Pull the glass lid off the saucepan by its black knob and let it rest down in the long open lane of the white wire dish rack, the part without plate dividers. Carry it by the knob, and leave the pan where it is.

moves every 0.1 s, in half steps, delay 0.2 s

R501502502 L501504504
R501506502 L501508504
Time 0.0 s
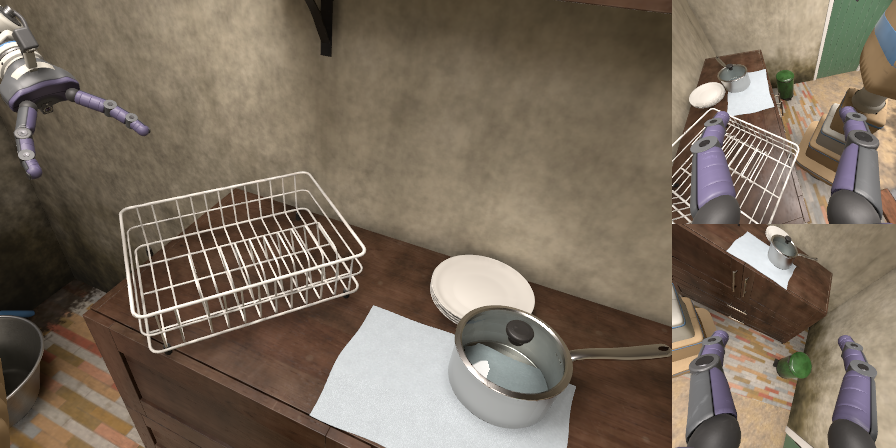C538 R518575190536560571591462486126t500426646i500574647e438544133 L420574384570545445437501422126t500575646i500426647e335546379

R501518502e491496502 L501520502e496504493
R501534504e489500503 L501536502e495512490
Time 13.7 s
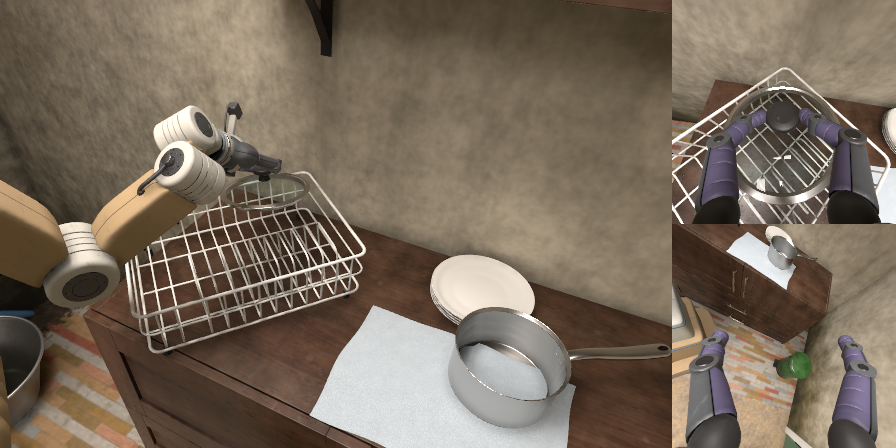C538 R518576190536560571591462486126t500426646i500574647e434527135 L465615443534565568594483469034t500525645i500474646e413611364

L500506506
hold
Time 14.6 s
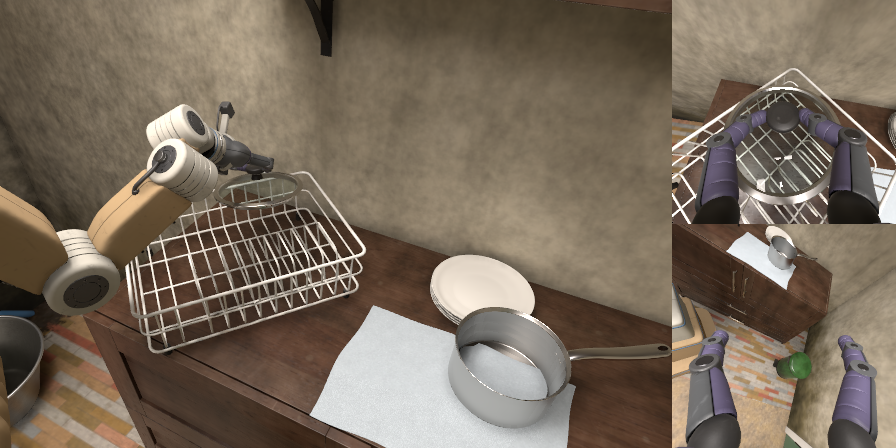C538 R518576190536560571591462486126t500426646i500574647e434527135 L463616444534565568594483470034t500525645i500474646e414611363

hold
hold
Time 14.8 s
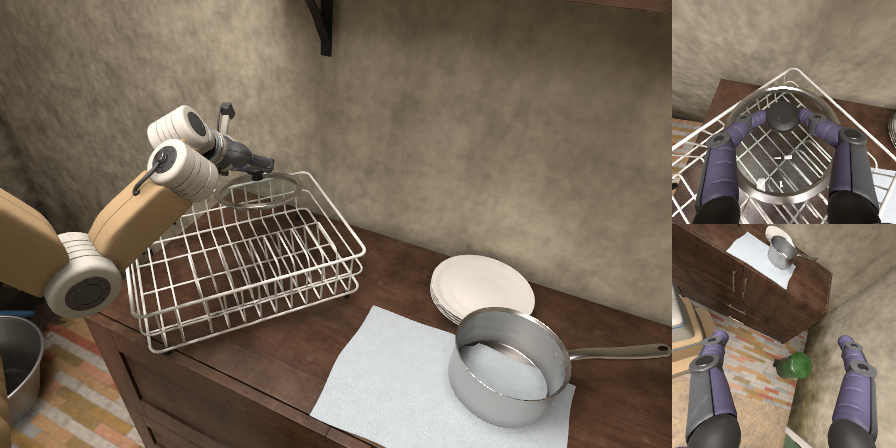C538 R518576190536560571591462486126t500426646i500574647e434527135 L463616445534565568594483470034t500525645i500474646e415611362

L500516508494500498500
L500530513489500495500
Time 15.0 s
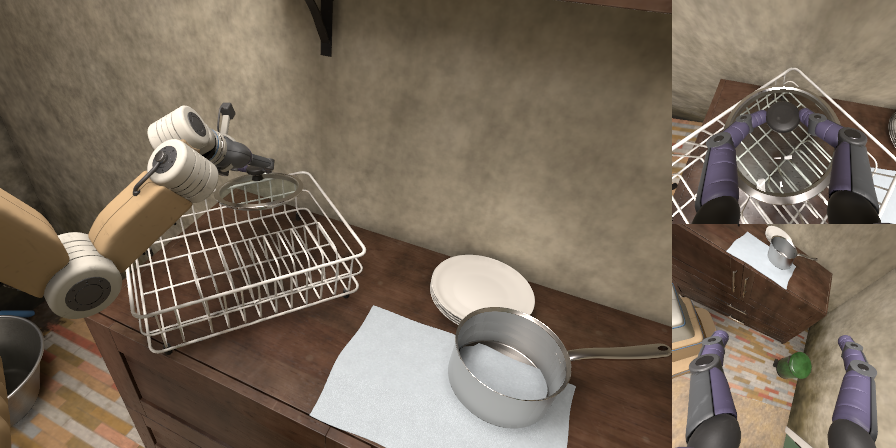C538 R518576190536560571591462486126t500426646i500574647e434527135 L463616445534565568594483470034t500525645i500474646e415611362

L499548518483500493500
L494564521478500491500
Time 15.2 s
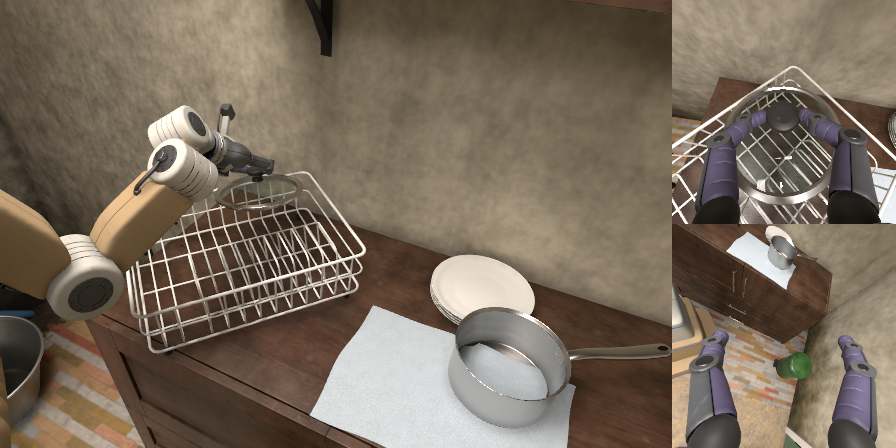C538 R518576190536560571591462486126t500426646i500574647e434527135 L463618445535567566593480470034t500525645i500474646e418611359

L491578522474500488500
L492582521474500488500
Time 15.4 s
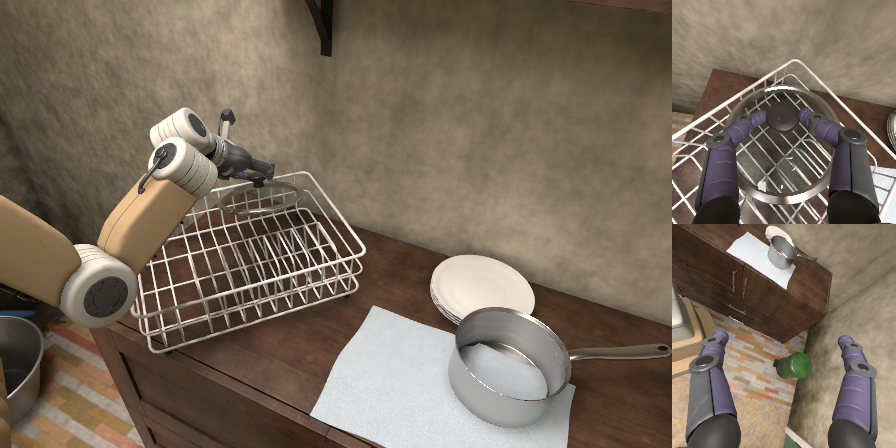C538 R518576190536560571591462486126t500426646i500574647e434527135 L463625447537571560593475472034t500525645i500474646e426609355

L495570517479500492500
L494552513487500496500
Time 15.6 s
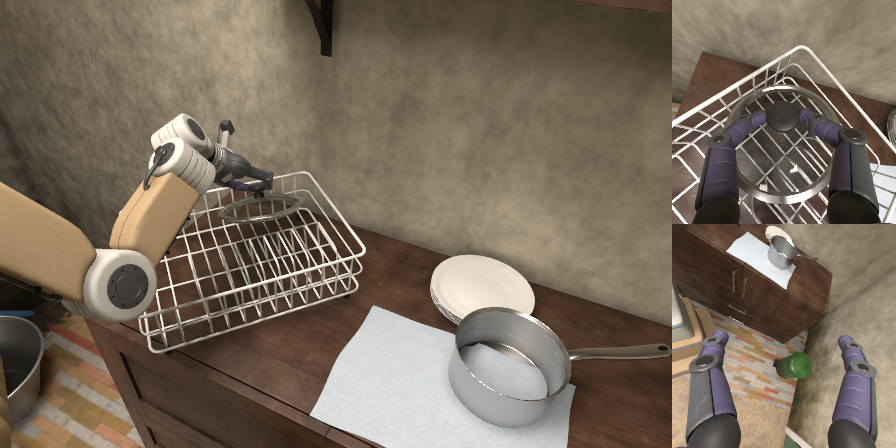C538 R518576190536560571591462486126t500426646i500574647e434527135 L462633449541574553591468475034t500525645i500474646e433605355

L495536509492500498500
L496526507495498496500
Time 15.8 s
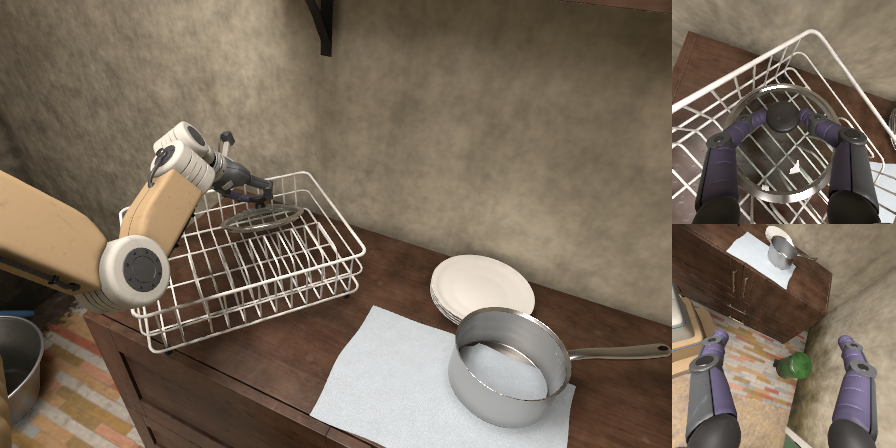C538 R518576190536560571591462486126t500426646i500574647e434527135 L462639450542576549591465476034t500525645i500474646e435603356

hold
L499508502498500499500
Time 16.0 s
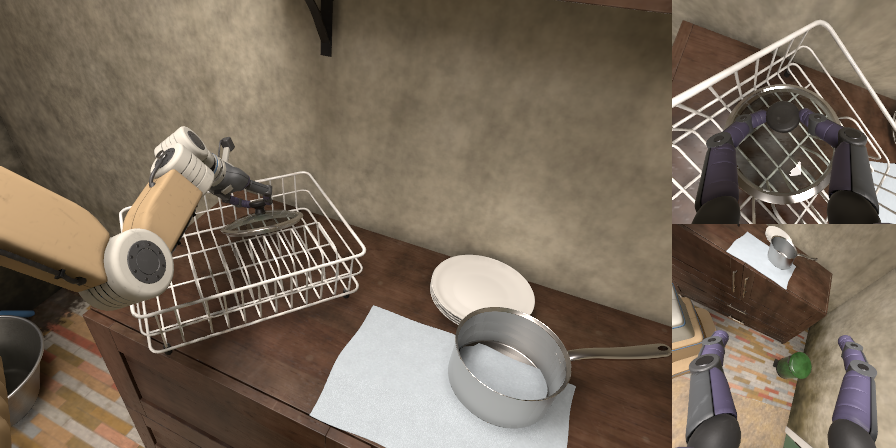C538 R518576190536560571591462486126t500426646i500574647e434527135 L461641451543576548590463477034t500525645i500474646e436603357

hold
L501506502
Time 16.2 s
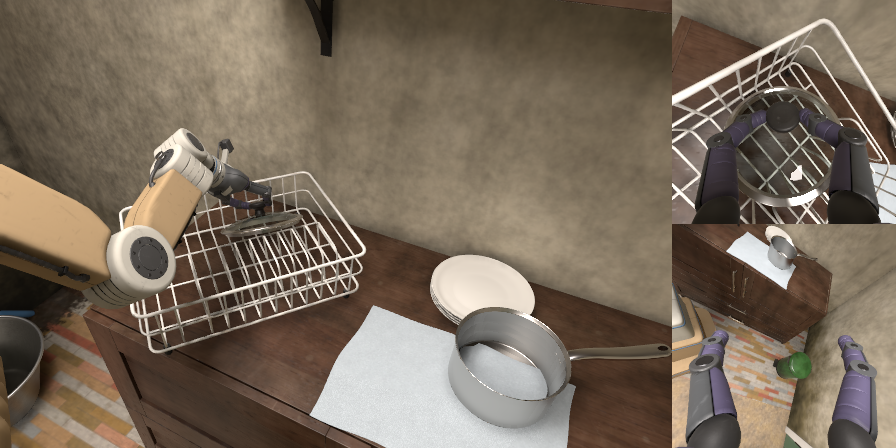C538 R518576190536560571591462486126t500426646i500574647e434527135 L461642451544576547590463477034t500525645i500474646e436602357

hold
Lt500480493i500531488
L501508502t500493498i500511497
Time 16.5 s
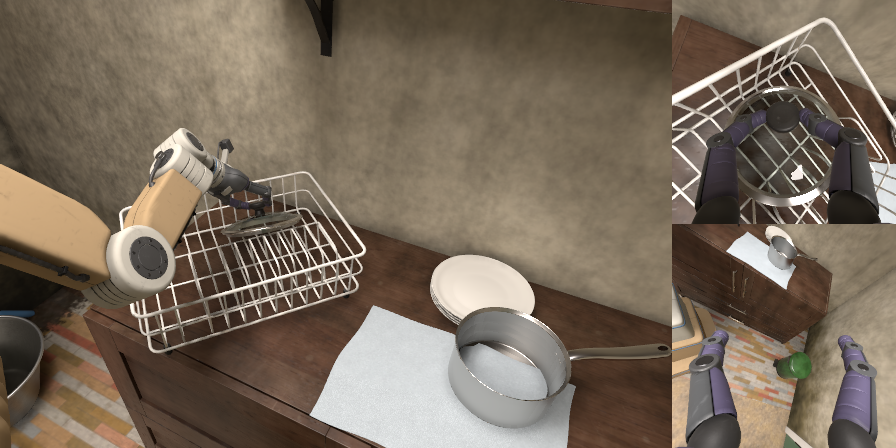C538 R518576190536560571591462486126t500426646i500574647e434527135 L461642451544577547590463477034t500525645i500474646e436602357

Lt500501500i500499500
Lt500503500i500497500
Lt500504500i500495500
Lt500518500i500483500
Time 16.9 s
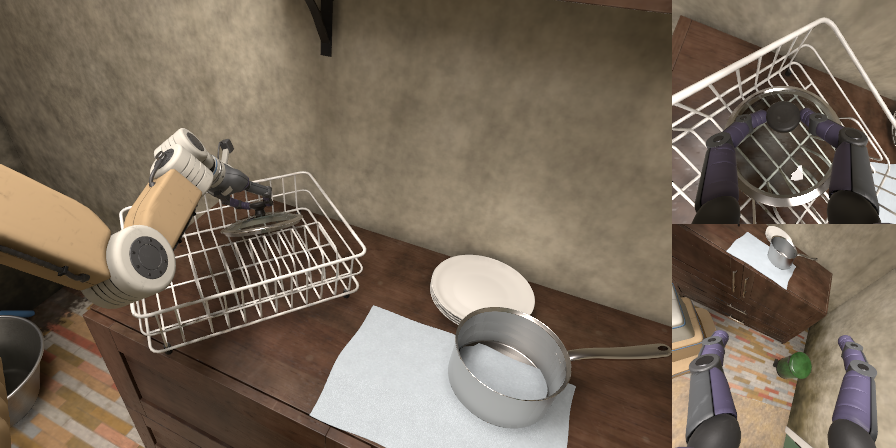C538 R518576190536560571591462486126t500426646i500574647e434527135 L461642451543577547590463477037t500527645i500473646e436602357

hold
Lt500512500i500489500
